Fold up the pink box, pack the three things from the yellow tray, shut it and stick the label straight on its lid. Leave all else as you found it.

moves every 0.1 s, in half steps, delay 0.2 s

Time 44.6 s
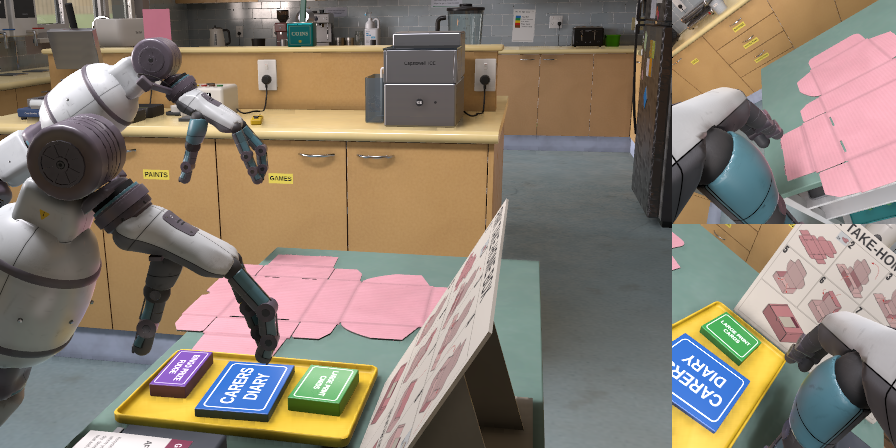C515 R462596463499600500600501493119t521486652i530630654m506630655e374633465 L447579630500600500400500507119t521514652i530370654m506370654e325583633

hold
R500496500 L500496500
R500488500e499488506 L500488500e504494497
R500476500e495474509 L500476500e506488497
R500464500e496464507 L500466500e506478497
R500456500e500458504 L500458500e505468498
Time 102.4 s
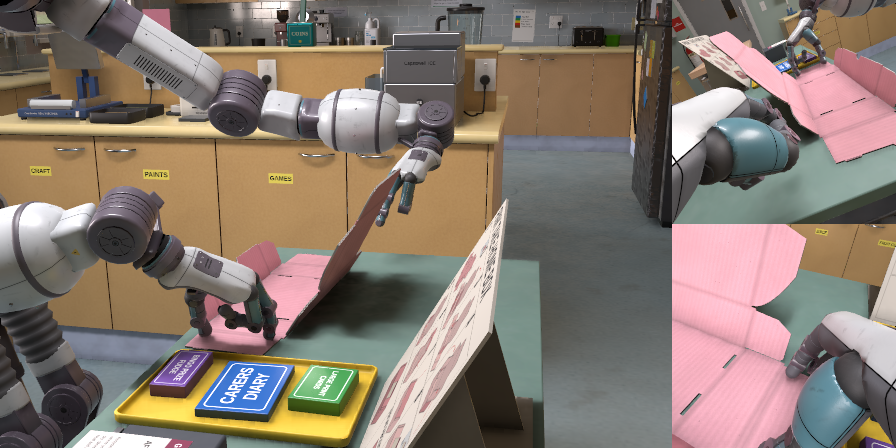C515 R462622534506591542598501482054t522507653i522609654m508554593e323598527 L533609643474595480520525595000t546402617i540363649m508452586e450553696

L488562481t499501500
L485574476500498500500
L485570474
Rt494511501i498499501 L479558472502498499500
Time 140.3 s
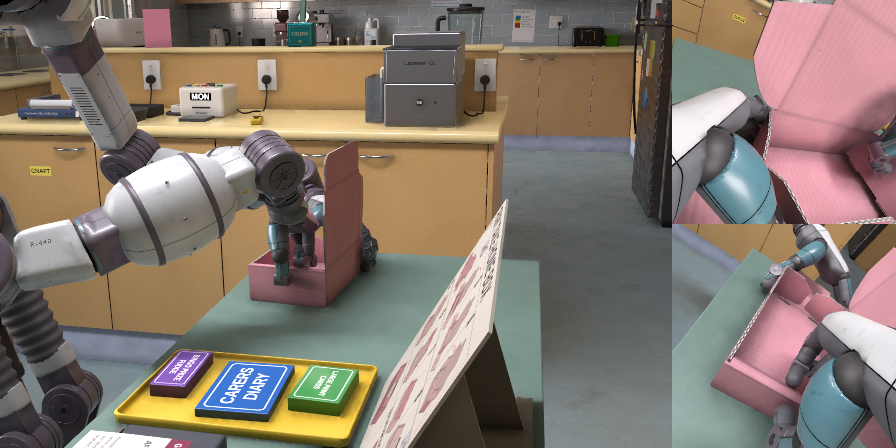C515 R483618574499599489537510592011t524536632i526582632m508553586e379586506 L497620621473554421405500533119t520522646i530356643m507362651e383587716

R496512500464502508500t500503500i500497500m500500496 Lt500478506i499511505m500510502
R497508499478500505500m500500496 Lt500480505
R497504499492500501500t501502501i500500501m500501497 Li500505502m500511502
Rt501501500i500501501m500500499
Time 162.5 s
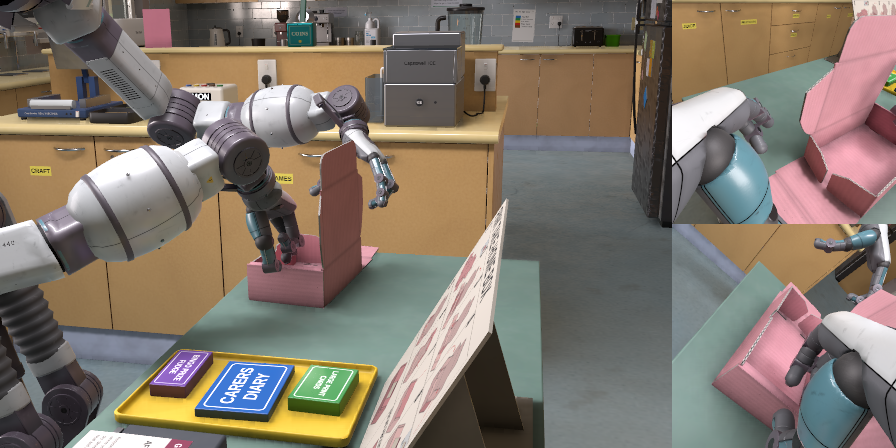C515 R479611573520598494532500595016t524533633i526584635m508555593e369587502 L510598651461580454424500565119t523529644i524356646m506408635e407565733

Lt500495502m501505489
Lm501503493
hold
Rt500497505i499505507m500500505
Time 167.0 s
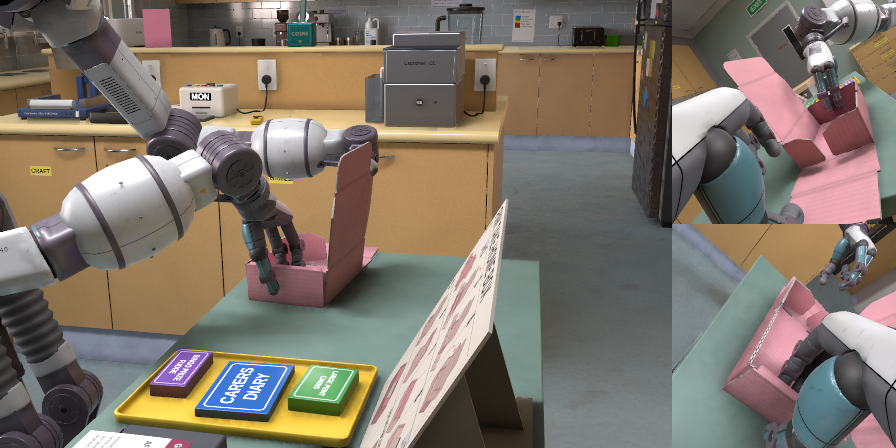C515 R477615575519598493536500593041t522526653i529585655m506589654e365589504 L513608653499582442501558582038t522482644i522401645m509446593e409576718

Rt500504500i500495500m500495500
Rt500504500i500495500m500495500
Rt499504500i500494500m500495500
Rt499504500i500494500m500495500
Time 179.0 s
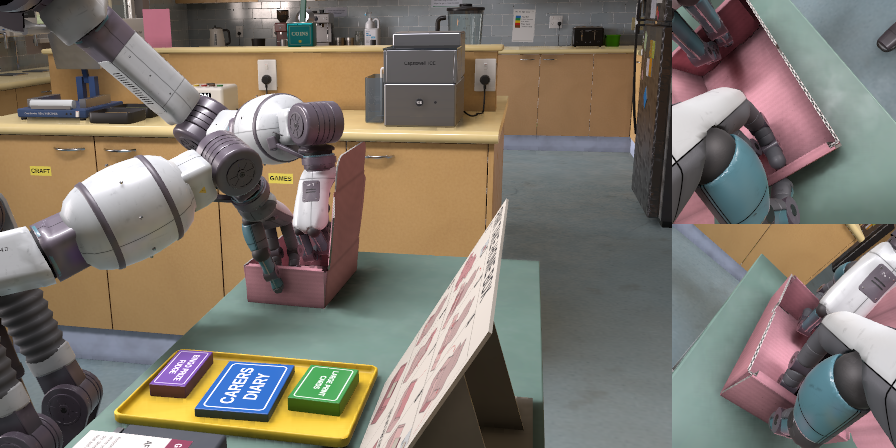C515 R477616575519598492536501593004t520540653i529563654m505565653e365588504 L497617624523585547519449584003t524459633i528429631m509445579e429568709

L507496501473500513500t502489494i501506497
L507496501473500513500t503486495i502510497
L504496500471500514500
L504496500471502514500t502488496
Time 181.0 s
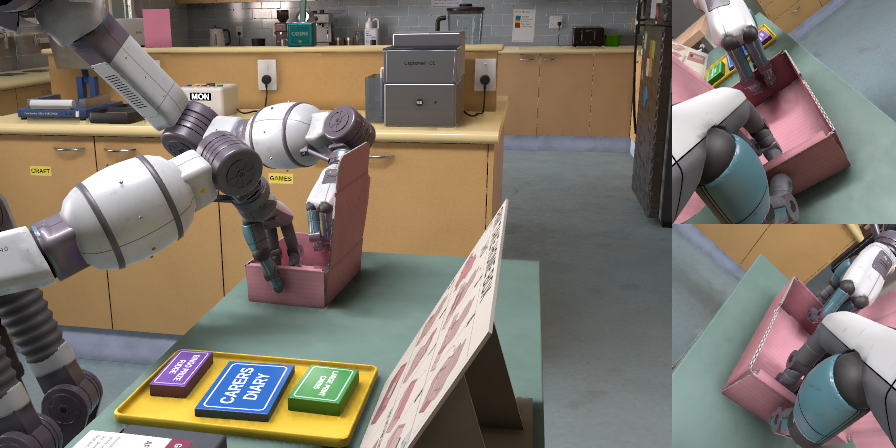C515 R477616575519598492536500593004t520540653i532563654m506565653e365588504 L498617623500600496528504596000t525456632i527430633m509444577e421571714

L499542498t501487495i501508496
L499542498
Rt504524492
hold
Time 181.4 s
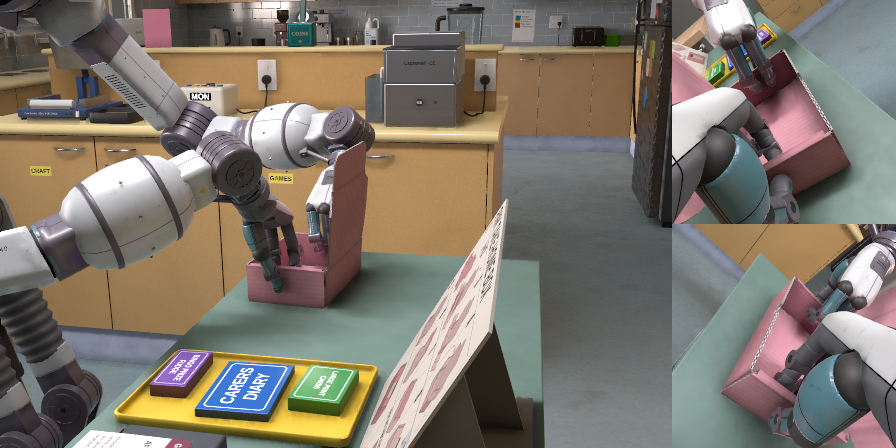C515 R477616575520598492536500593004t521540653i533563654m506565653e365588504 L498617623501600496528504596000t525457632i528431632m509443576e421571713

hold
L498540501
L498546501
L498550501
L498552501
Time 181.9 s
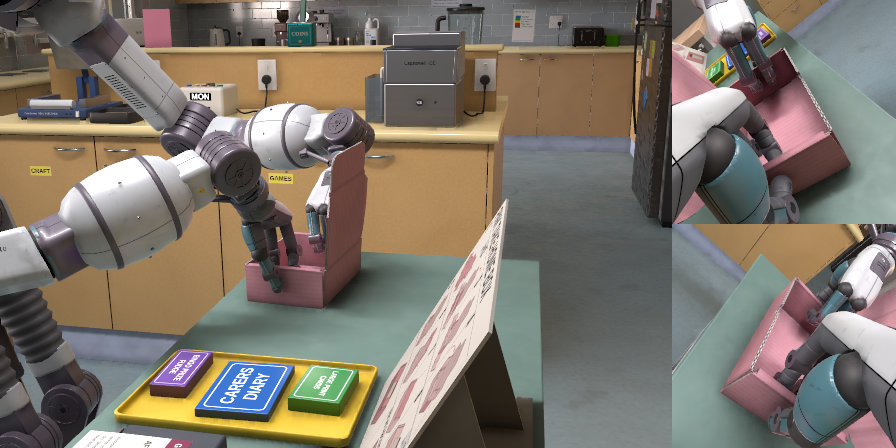C515 R477616575519598492536500593004t521540653i534563654m506565653e365589504 L498618622501600496528504596000t525457632i528431632m509443575e421572713

hold
hold
R504508500t502512497i497491496m500497499 L499542503
R504506500t501500500i500499500m500499500 L499534503
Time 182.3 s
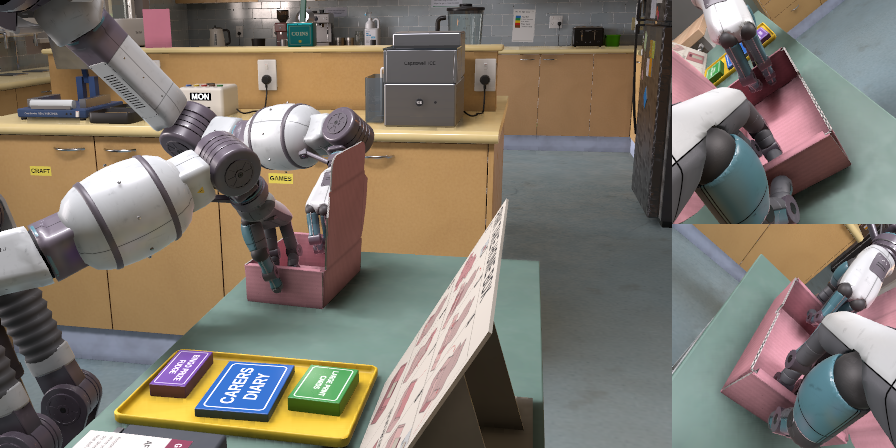C515 R477616575520598492536500593004t521540653i534563654m506565653e365588504 L498618622502600496528503596000t525458632i528432632m509444575e421572713

Rt500499500i500501500m500501500 L499526503
R504504500i501501500 L499518503
R504500500t500500499m500502500 L498516501
R504494498i500501500m500502500
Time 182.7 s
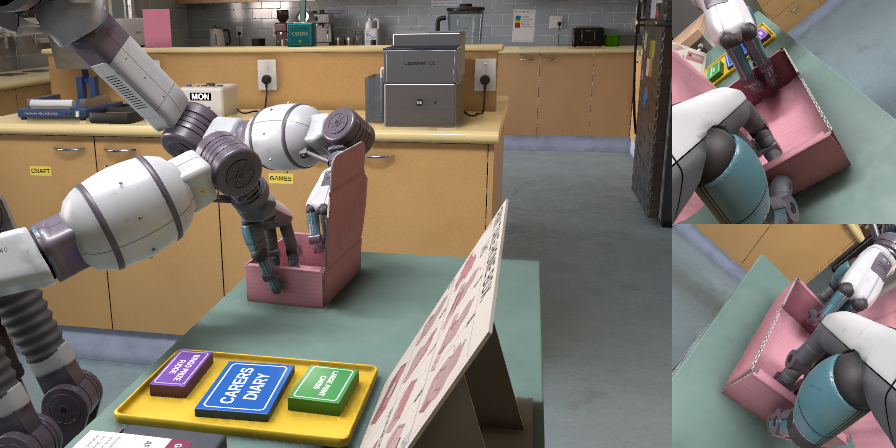C515 R477616575519598492536500593007t521538654i534564655m506565653e365589504 L498618622501600496528503596000t524457632i528431632m509443575e421572714

R507478495503498507500t500497499i501505499m500506500 L498518501
R511460491506496515500t500494500i499515500m500511501 L498518501502500504500
R510452487507496521500t500491500i499518500m500514501
R504456483508496525500t501495500i497513501m500511501
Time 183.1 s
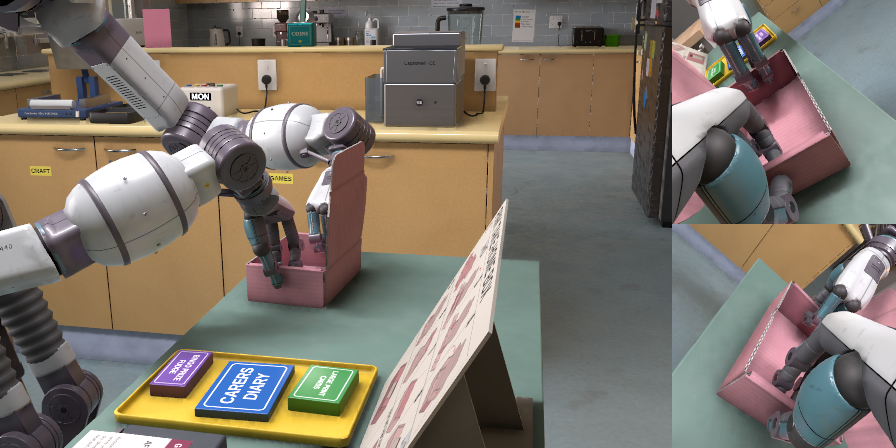C515 R478612574516598494535500594013t521536653i534567654m506570653e367588503 L498617622500600496528504596000t524456633i528431633m509444576e421572714

R499468477507498521500t501499500i497506500
R494484470504500514500t500502500
R493506477503500507500t500503500
R495520487i499500500
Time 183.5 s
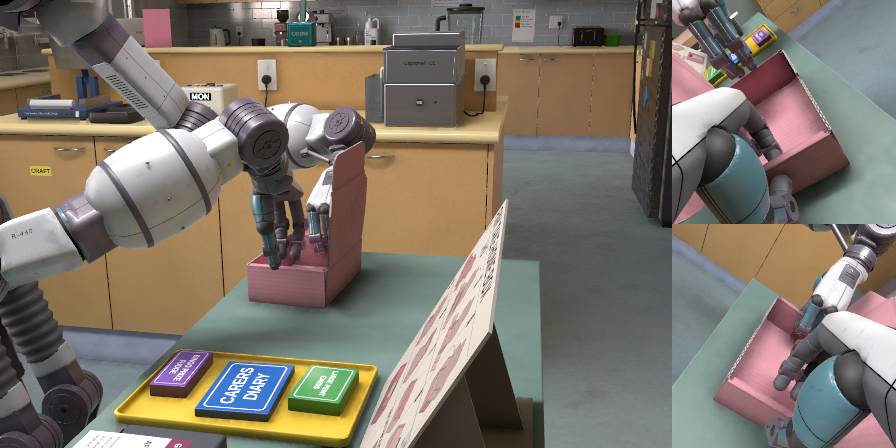C515 R478603570502600499533501594033t522530653i531583655m506583654e377584500 L498617622500600496528504596000t524456633i528431633m509444576e421571713

R498526494
R501524497
R502522499
R502528499m500502501e493508509
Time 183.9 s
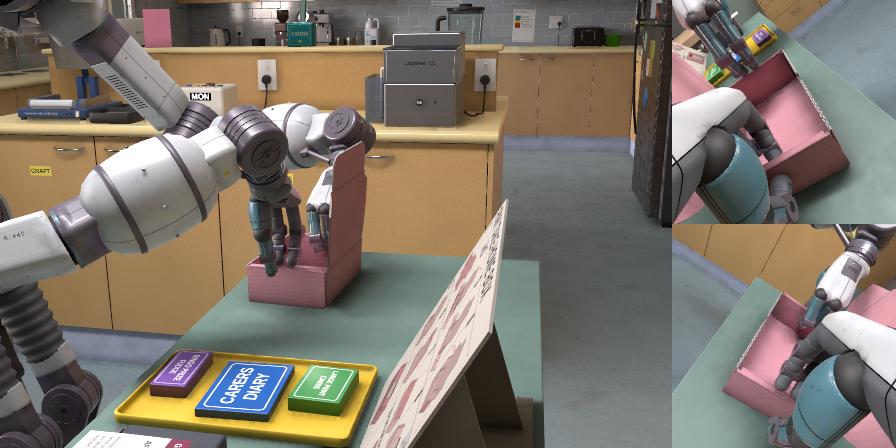C515 R477605568501600500533500594030t522532653i530583654m506582654e375583499 L498617622500600496528504596000t524456633i528431633m509444576e421571713

R501534497m500503502
R500538496m500504504
hold
R500534494m499506506
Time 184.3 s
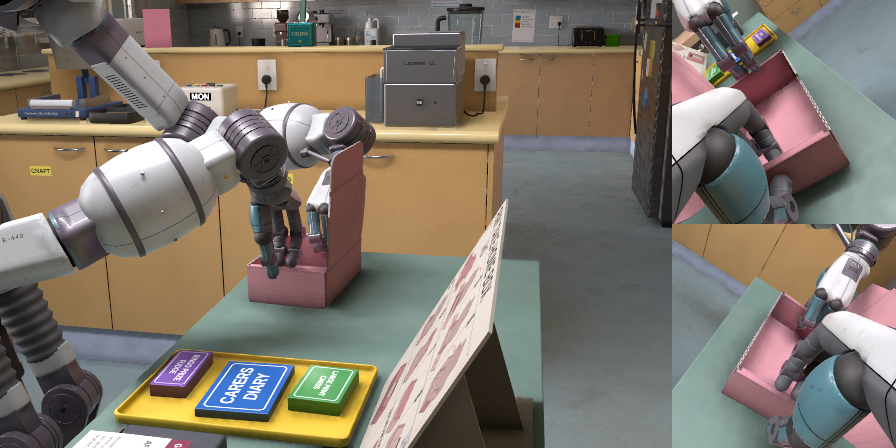C515 R477607569502600501533498594029t522532653i530583654m506580650e374584500 L498617622500600496528504596000t524456633i528431633m509443577e421571713

Rm499507507
Ri500500501m499508508
hold
L498520501t501492496i501505497m500500502
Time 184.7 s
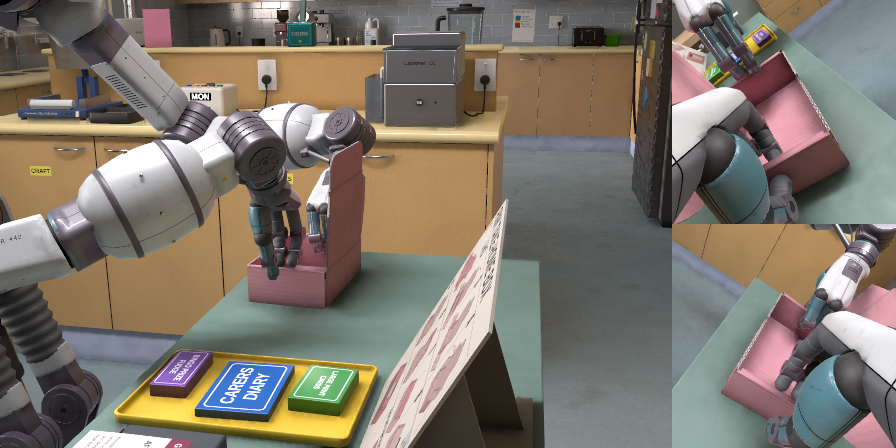C515 R477607569503600502533497594029t522532653i530583654m506580650e373584500 L498617622500600496528504596000t524456633i528431633m509443576e421571713

Rm499510509 L498524501t500498499i500501499m500500501
Rm499511509 L498530501t500501500i500499500
Rm499513509 L498534501
Ri500500499m499514509 L499538503t500501500i500498500
Li500498500m500500502
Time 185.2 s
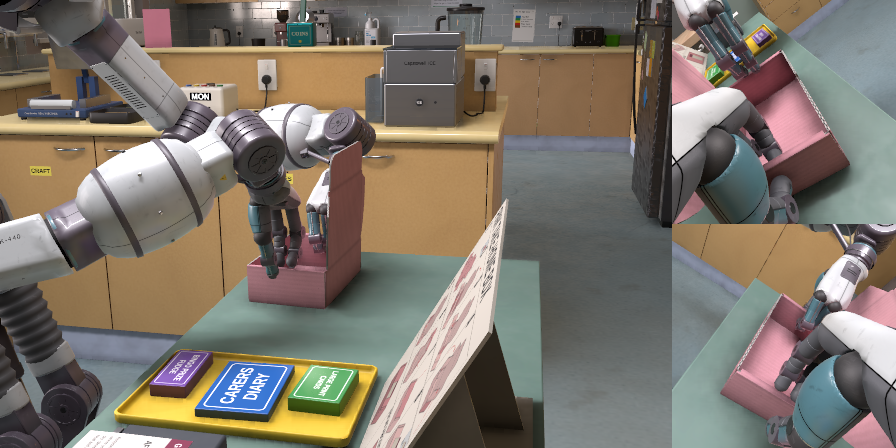C515 R477606569503600502533497594029t522532653i530583655m506579652e373584500 L498618622500600496528504596001t524458632i528430633m509443575e421571713

Rm500514508 Lt500502500i499495500m500500503
Rm500515508 Lt500504500i499494501m500501507
Li499494502m500502515
Rm499516508 Lt500503501m500503519
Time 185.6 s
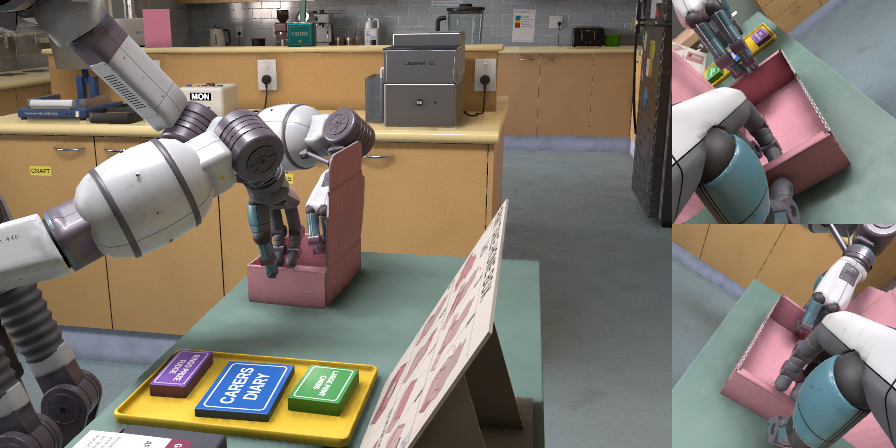C515 R477606568504600502533497594029t522532653i530583654m506580653e373584500 L498618622501600496528504596004t524460633i527428633m509443574e421572713

Lt500500501m499500525
Rm499517508 Lm499497524
Rm499518508 Lm499495524
R503538497 Lt500502500i499497500m499494523
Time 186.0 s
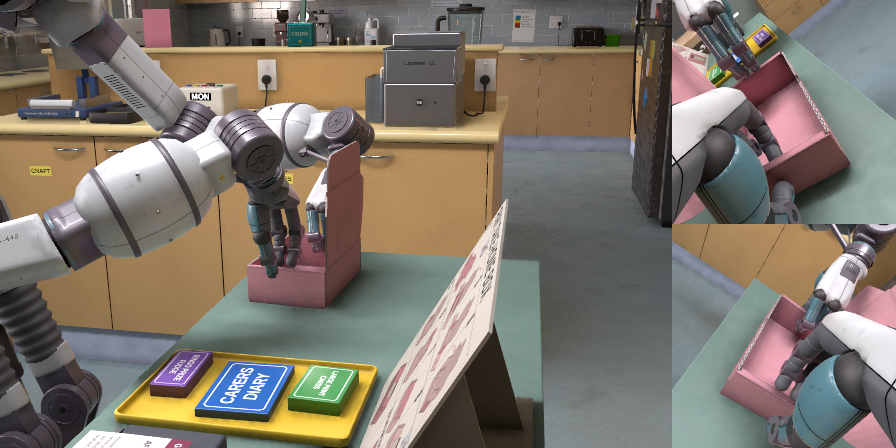C515 R477606568504600502533497594029t522532653i530583654m506580653e373584500 L498617623501600495528504596008t524463633i526422635m509449581e421571713

R503534497m500519508 L498542496t500505500i499494500m499493522
R503528497 L498538494m499492522
R503524497m500520507 L498534494m499490522
R504518498 L498528494m498489522
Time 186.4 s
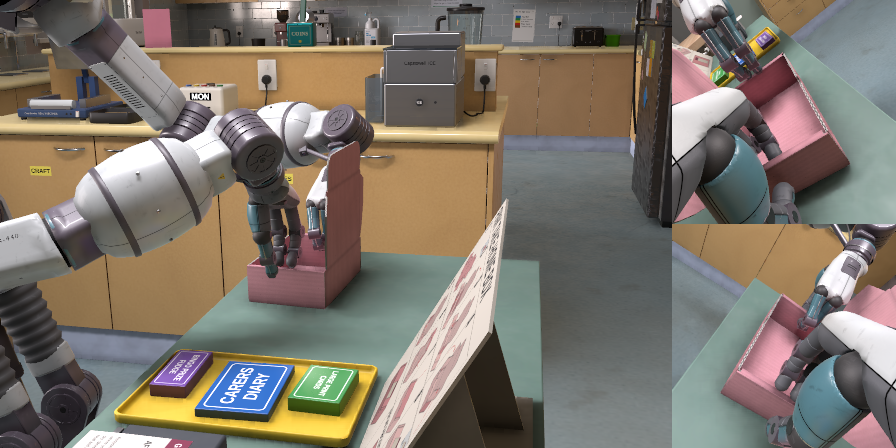C515 R477606568503600502533497594029t522532653i530583654m506581654e373584500 L498616623501600493528506596012t524466633i526418635m509450587e420571714

R502514499m499519506 L500524494m498490520
R503510501 L500522494m498490518
R503506503 L498518496
R505500502m500501499 L498512501m499492513
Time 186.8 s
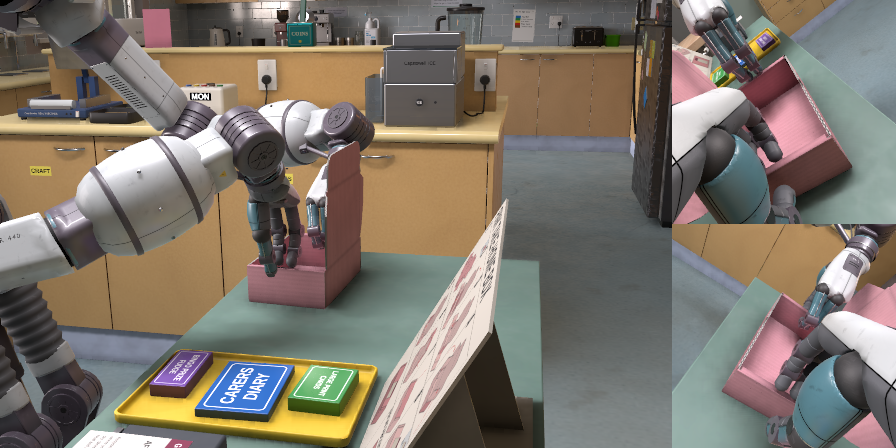C515 R476605567502600501533498594032t522532653i530583654m506586657e374584499 L498614623501600494528505596017t524467633i525416635m508445596e421571714

R502490499m500487496 L500484504m500502498
R496490502m501485494 L494474502m501505492
R494494500m500489496 L492472501m501506488
R497496499 L493478503m501504491
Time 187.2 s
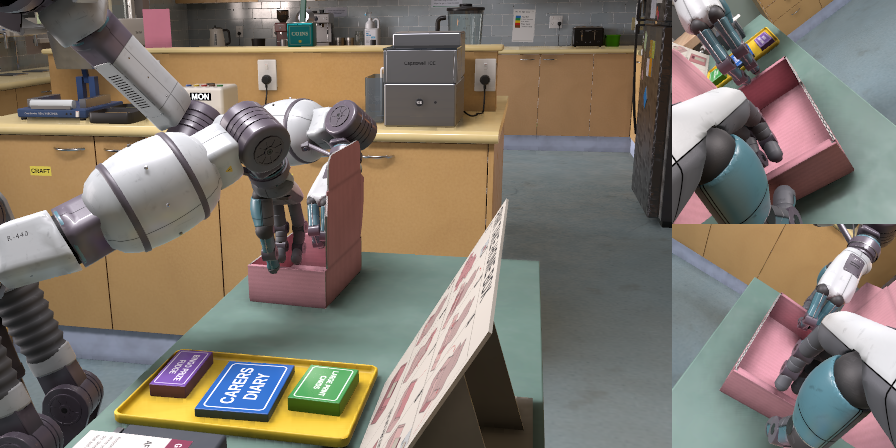C515 R477603568501600500533500594035t522532653i530583654m505591658e375584499 L498613623500600496528504596020t524468633i526416635m507439608e422571714

L494492502
R498506501 Lm500501497
Lm500501497
hold
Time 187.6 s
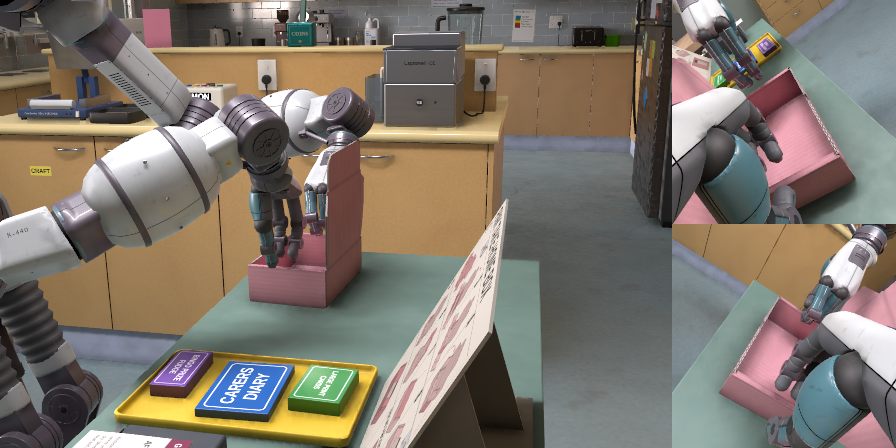C515 R477601568501600500533500594031t522532653i530583654m505584655e376583498 L497608623500600497528503596018t524468633i525416635m508444597e422569716

Lm500501498
hold
R498510501 L497510499m500501499
R498512501 L496512500
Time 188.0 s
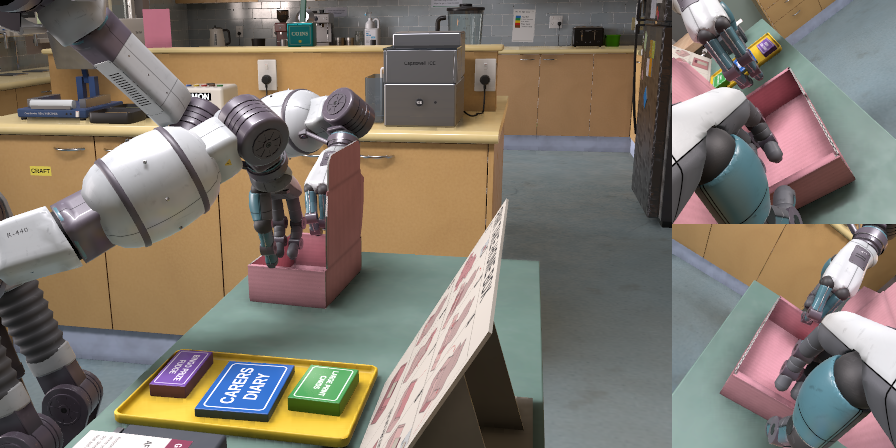C515 R477602568501600500533500594031t522532653i530583654m505583655e376583498 L497608623499600497528504596017t524468633i525416635m508445594e422569715

R496510502 L494510500
hold
R497506499
hold
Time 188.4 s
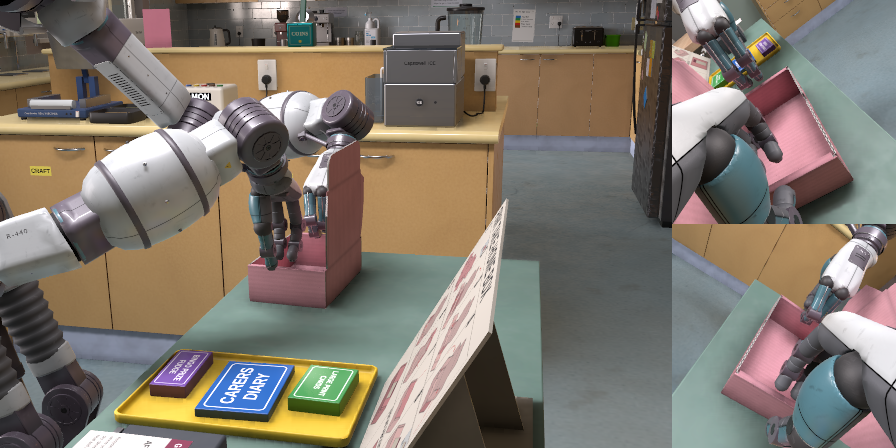C515 R477603568500600500533500594031t522532653i530583654m505583655e376583499 L497609623499600497528504596017t524468633i525416635m508446593e422569716

R499504498t500498500i500502500m500502500 L498502501t501501500i500499500
R494480476t500494500i500506500m500506500 L492474518500496500500t500505500i499495500
R488452444500498500500t500491500i500509500m500509500e492482466 L487438542501492502500t500508501i499492500
R485458417500496500500t500489500i500511500m500511500 L485426567501482502500t498510505i498490505
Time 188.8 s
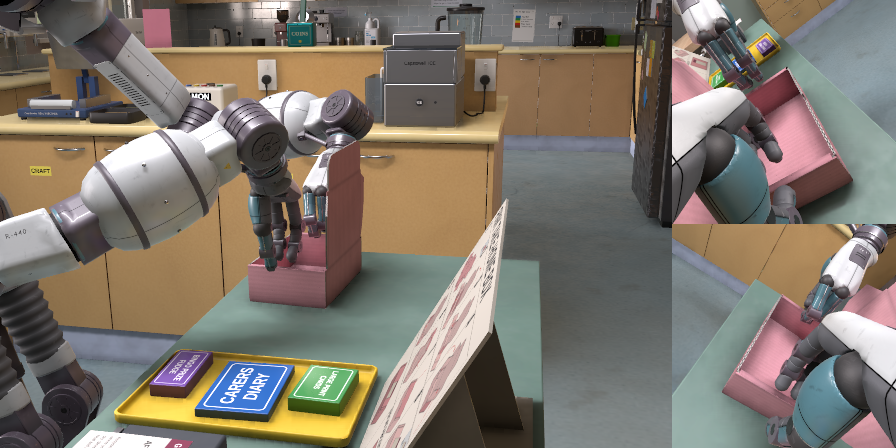C515 R476602567500600500533500594032t521532653i530584654m505584655e375583498 L496608623499600497528504596017t524468633i525416635m508446593e422569716

R487490401500496500500t500489500i500511500m500511500 L483440583503472501500t496511511i498493509
R489512392500494500500t500488500i500511500m500511500 L483452594503466501500t496510514i497490515
R493514390500494500500t500488500i500511500m501511500e465474452 L486452597503466501500t499508513i498495512
R494516392500494500500t500488500i500511500m501511500e468476459 L489452598501464502500i499497507
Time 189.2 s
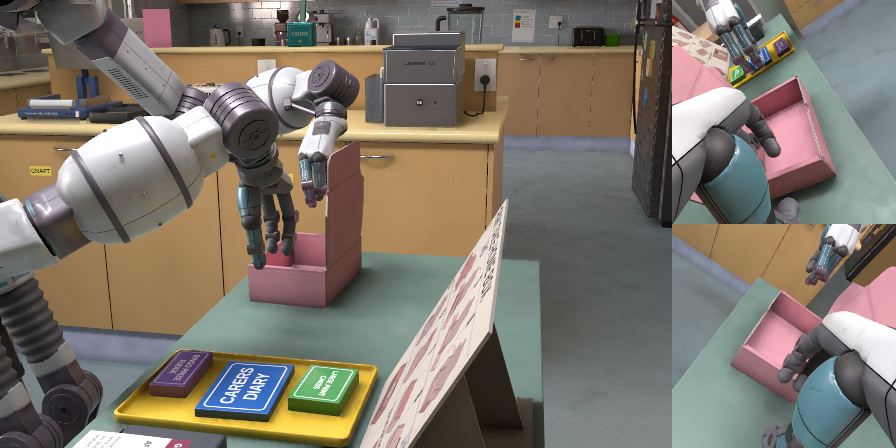C515 R474596549501600500530500595058t521519653i530597654m505597655e372578489 L493594638500600498512502599035t522480641i523404642m508446593e416564728

R494518392499494498500t500488500i500511500m500511500e469474461 L488454596501464502500i500498503e439460571
R494516392499494498500t500489500i500511500m500511500e473472461 L486452597503464501500e438456569
R494514392497494499500t500489500i500511500m500511500e478472464 L487452594503466503500
R492516393498494501500t500489500i500511500m500511500 L492470564503478501500t500501500
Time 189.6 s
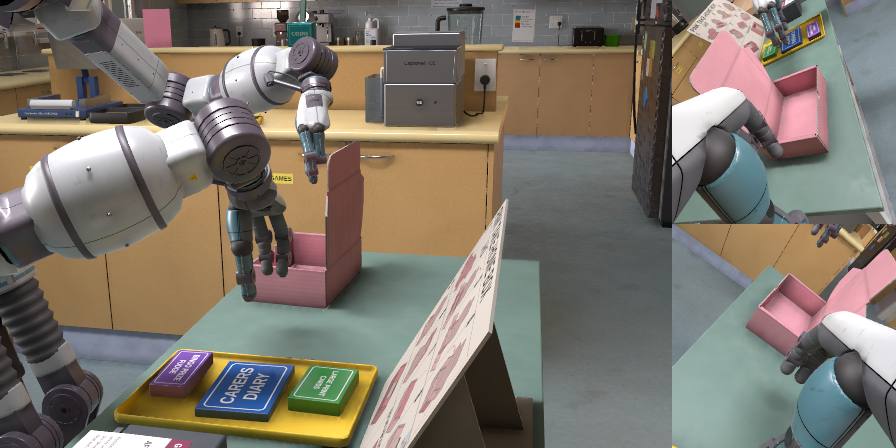C515 R473599525503600501526498597086t521505653i530611654m506611655e364573479 L491582659500600499486501599044t522486652i521398652m508446593e403556745

R494516392500494500500t500489500i500507501m500511500 L497490525
R496516391499494498500t500490499i500509499m500511500 L501502502501498502500
R496514393i500506499 Lt500501500
R496510428498498501500
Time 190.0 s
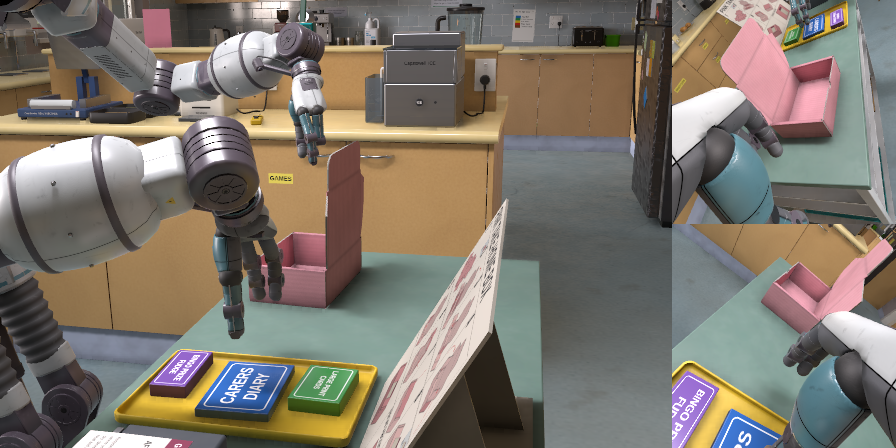C515 R471602502504600502521498598114t521491653i530625655m506625655e360567472 L489576670500600500472500596045t521487652i521397653m508446593e394548755

R497504473498498501500
R499500498
hold
hold
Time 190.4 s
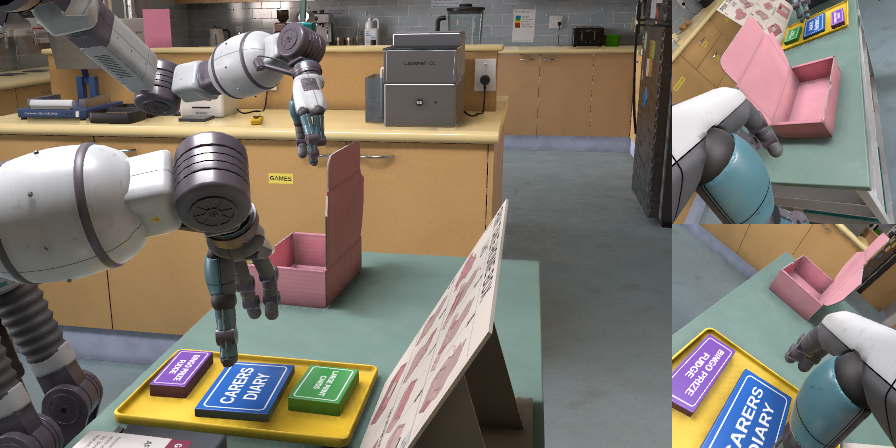C515 R470603489505600501519498598119t521486652i530630654m506630655e358563468 L489577670499600500472500596046t521488652i521397653m508446593e395548755

L499502498
L499500498
R502498499 L500498500
R503496501
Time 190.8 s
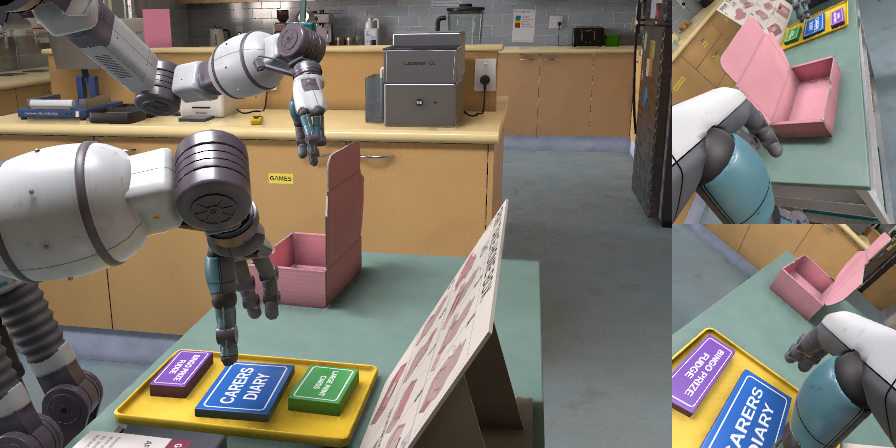C515 R470603490504600501519498598119t521486652i530630654m506630655e358562468 L489577670499600500472500596046t521488652i521397653m508446593e395548755

L502498499
L502500499
hold
hold
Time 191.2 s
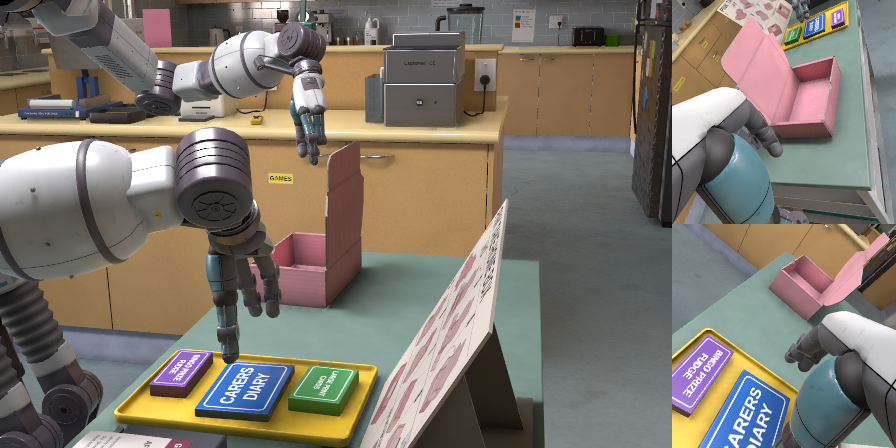C515 R471603490504600501519498598119t521486652i530630654m506630655e359562468 L489576670499600500472500596046t521488652i521397653m508446593e395548755

Rt500497499i500504498m500501499
Rt501488495i500514493m500508495
Rt500479488i500523485m500519487
Rt503474482i500528480m500522484
Rt498481485i500516486m500521483
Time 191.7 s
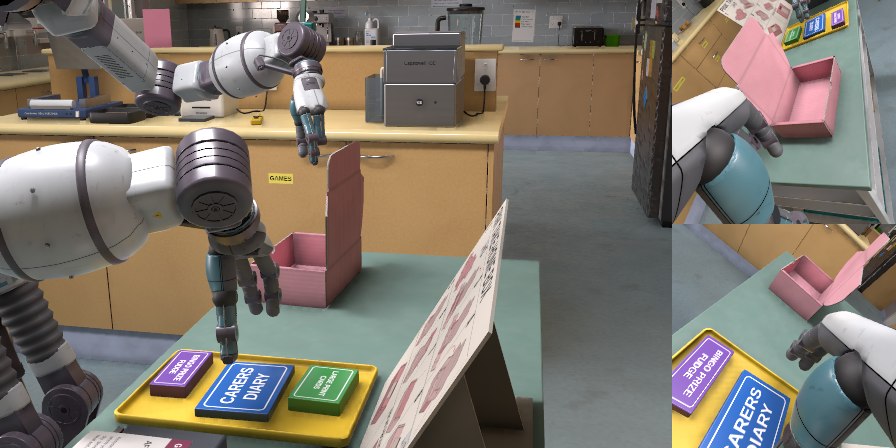C515 R471603490504600501519498598119t521483651i530634652m506632654e359562468 L489576670499600500472500596046t521488652i521397653m508446593e395548755

Rt499489489i500509490m500514488
Rt498496495
Rt500498497m500503497
hold
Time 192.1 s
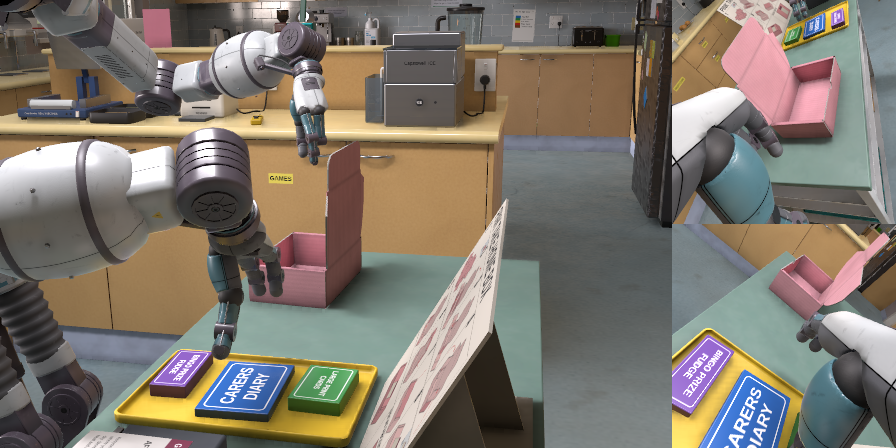C515 R471603490504600501519498598119t521457632i530658632m506659633e359562468 L489576670499600500472500596046t521488652i521397653m508446593e395548755

Li500499500
Lt500506502i501493502m499499512
Lt500515502i504485502m498486537
Lt500521501i506477501m497451557
Lt500519499i507484500m498435547
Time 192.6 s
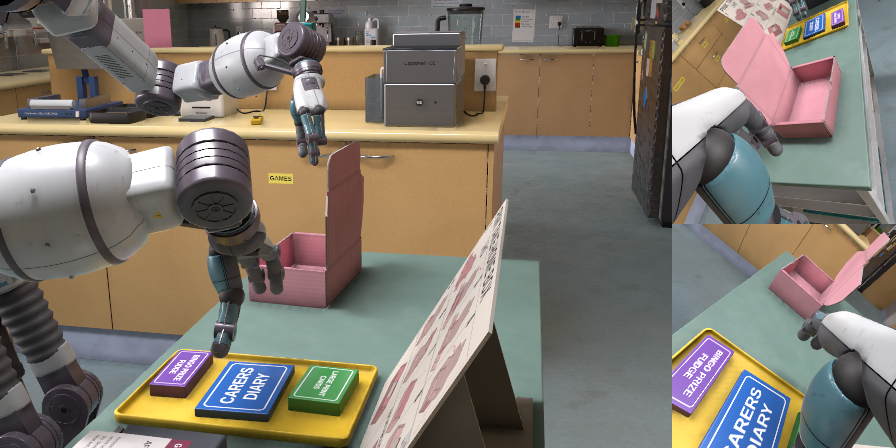C515 R471603490504600501519498598119t521455630i530660631m506660632e359562468 L490576670499600500472500596048t521489652i522395653m508446595e395548755

Lt500512498i505490499m499443524
Li503496499m500467505
Li501497499m500484500
hold
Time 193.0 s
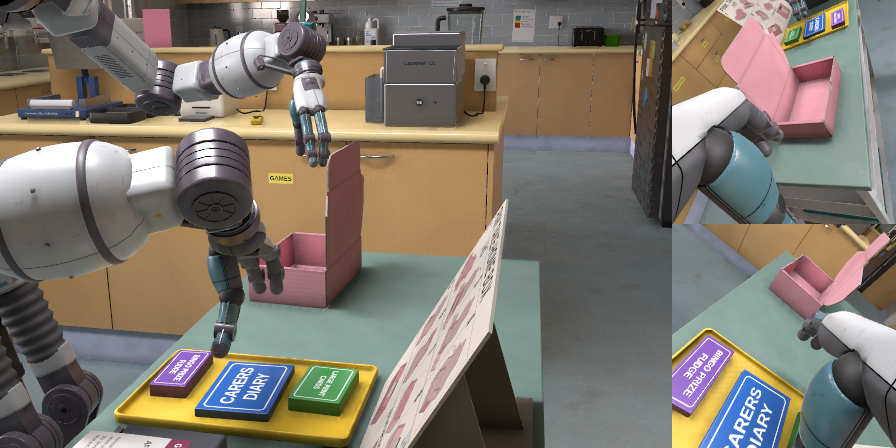C515 R471603490504600501519498598119t521455630i530660631m506660632e359562468 L489576670499600500472500596115t521512652i529373654m505381655e395548755

R499514498t500504502i500496503m500497503
R499544498t500507506i500493507m500493507
R499568498t500510509i500490509m500490509
R501572497t500511510i500489510m500489510
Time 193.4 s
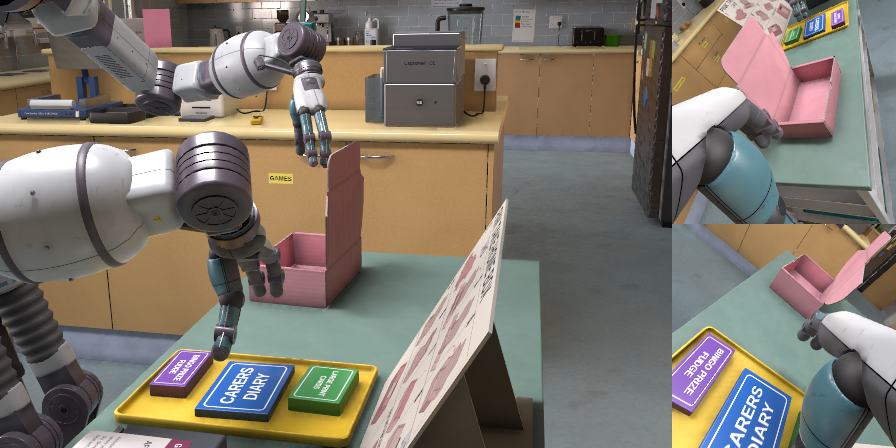C515 R471605489504600501520498598119t521457631i530658632m506659633e359562468 L489576670499600500472500596119t521513652i530370654m505370655e395548755

R501562497t500511509i500488509m500489509
R500546500t500510506i500489508m500489508
R500530500i500495504m500494504
R500520500499498498500t500504502i500497503m500496503
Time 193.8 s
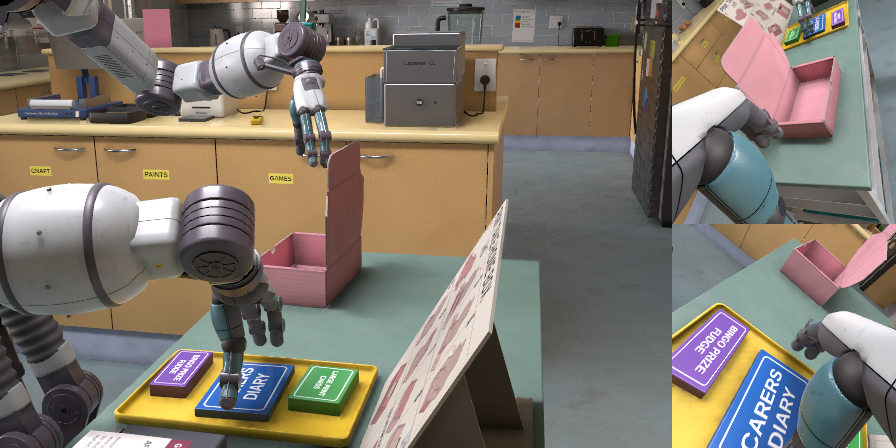C515 R471619489504600501519498598119t521470643i530645644m506646645e358566471 L490576670499600500472500596119t521513652i530370653m505370655e395548755

R498514501t500503502
R498506501500500500500t500494497i500497501m500498501
Rt500497498i500493502m500496501
Rt500505501i500492503
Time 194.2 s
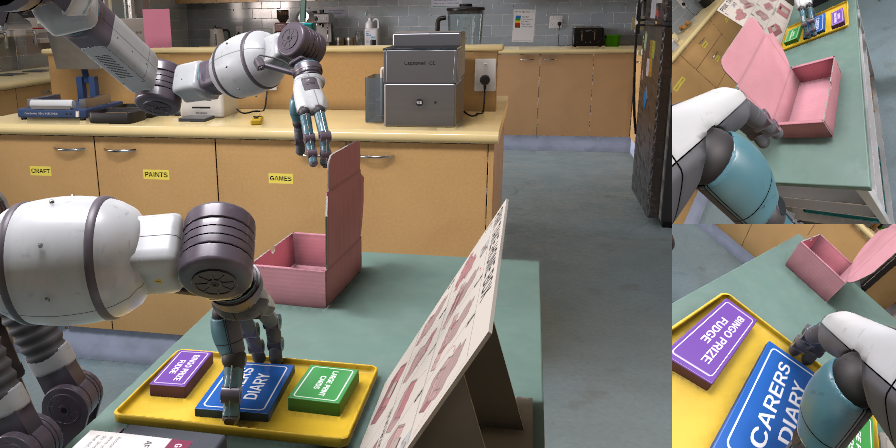C515 R471623489505600501519498598119t521476646i530641648m506640649e358567472 L489576670499600500472500596119t521513652i530370653m505370655e395548755

hold
Rt500507502i500493503m500495502
Ri500493503m500495503
Rt500498498i500496502m500497502
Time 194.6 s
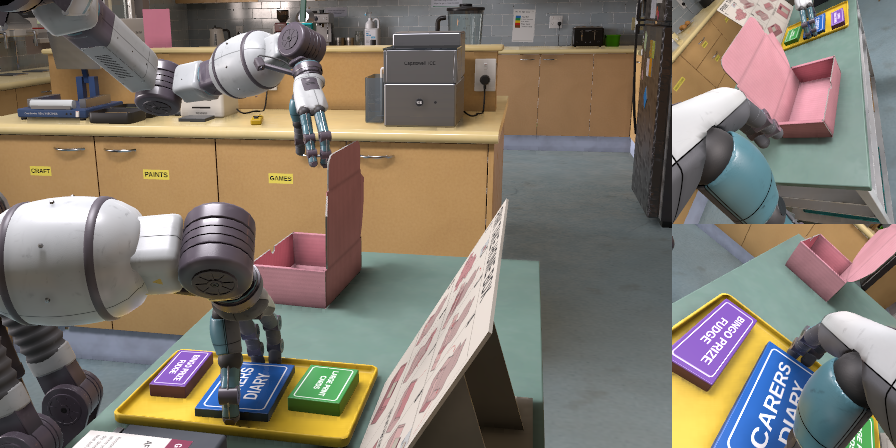C515 R471623489505600501519498598119t521477646i530635650m506636650e358567472 L490576670499600500472500596119t521513652i530370653m505370655e395548755

Rt500494497i500499501m500499501
L500500500
hold
Rt500499500i500505497m500505497
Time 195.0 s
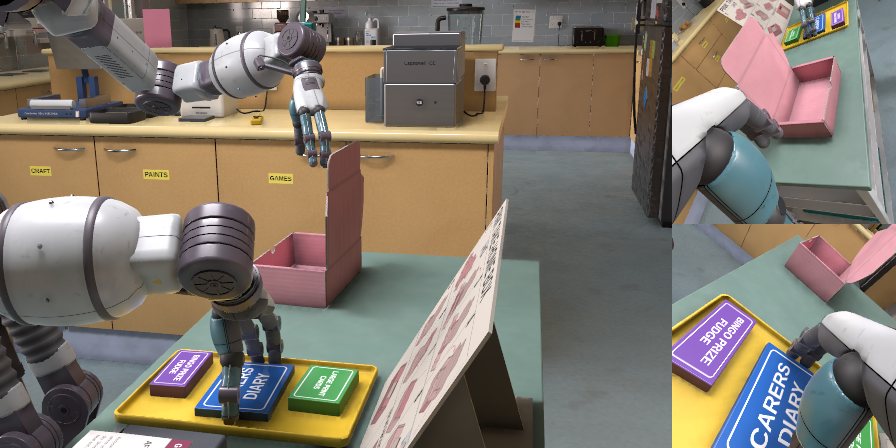C515 R471623489505600502519498598119t521474644i530634651m506635651e358567472 L489576670499600500472500596119t521513652i530370653m505370655e395548755

Rt500501501i500501499m500500501
Rt500504503m500497503
Rt500508505i500501500m500496503
Rt500510506m500494502
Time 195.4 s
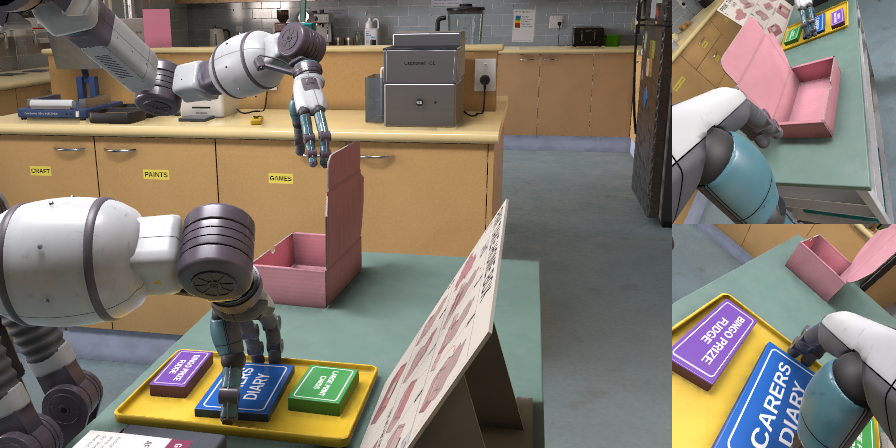C515 R471623489505600501519498598119t521473644i530637649m506637651e358567472 L489576670499600500472500596119t521513652i530370653m505370655e395548755

Rt500504503i499500500m500497500
Rt500501499i500496501m500496500
Rt500505500i500494502m500494501
Rt500508501i500493502m500493501
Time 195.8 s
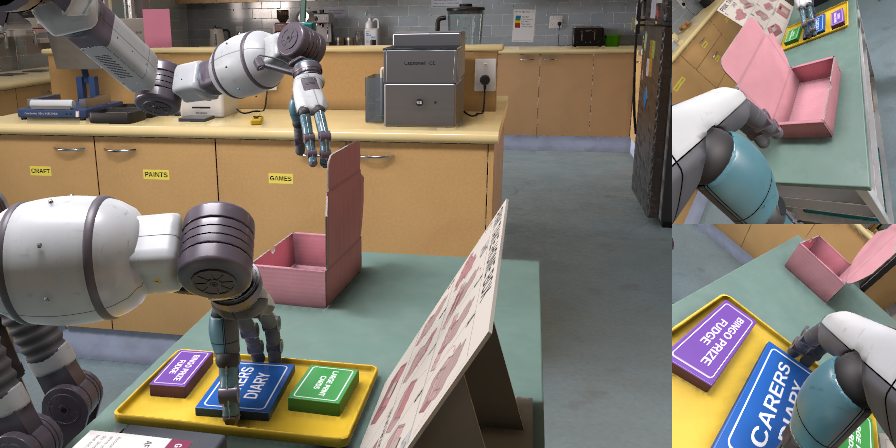C515 R471622489505600501519498598119t521478648i530637649m506636652e358567472 L489576670499600500472500596119t521513652i530370653m505370655e395548755

Ri500495502
R501500497t500508502i500493503m500492502
R500496500t500507502
R500486500i500492503m500491502
